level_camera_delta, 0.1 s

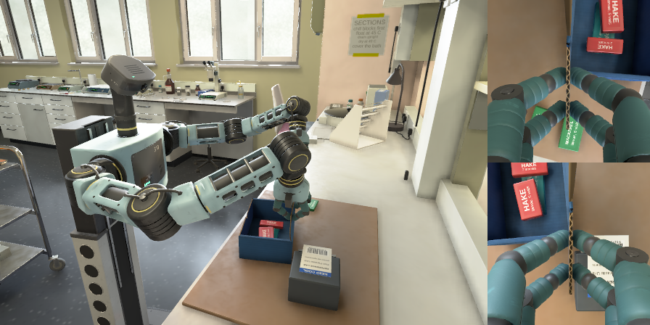R 122 403 689, 13 88 45, 96 0 -27, 0, tips 19 -5 130, 19 8 130, -19 8 131, -19 -5 130. L 179 402 974, -6 88 -46, -99 0 12, 0, tips 19 6 130, 19 -7 131, -19 -7 130, -19 6 130. Base. Camera 608, 0 36 93, 100 1 0

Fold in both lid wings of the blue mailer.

R492500503501523500501t500519488i500470481m500470481r500528481 L491500500500477500501t500481488i500530480m500529481r500472481 B500500500
